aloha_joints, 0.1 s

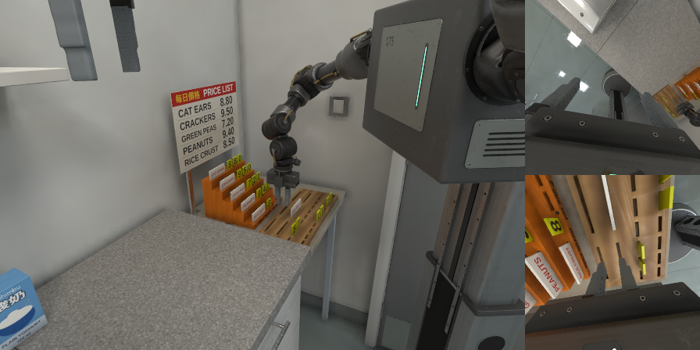R joints 50 68 -93 114 -56 -29 -114, 310 -425 907, 1 0 -100, -88 48 -1, 24. L joints 140 13 -133 79 -75 52 144, 563 220 1422, 0 0 -100, 0 -100 0, 110. Torso joints 937. Base. Camera 405 584 1435, -2 -92 -38, -100 3 -2
[2.436, 0.235, -2.315, 1.384, -1.301, 0.902, 2.518, 1.00, 0.873, 1.186, -1.631, 1.987, -0.976, -0.506, -1.989, 0.22, 0.937, 0.000, 0.000, 0.000]

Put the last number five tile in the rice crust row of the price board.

[2.436, 0.235, -2.316, 1.383, -1.301, 0.903, 2.517, 1.00, 0.852, 1.086, -1.673, 2.069, -1.009, -0.625, -1.826, 0.22, 0.937, 0.000, 0.000, 0.000]
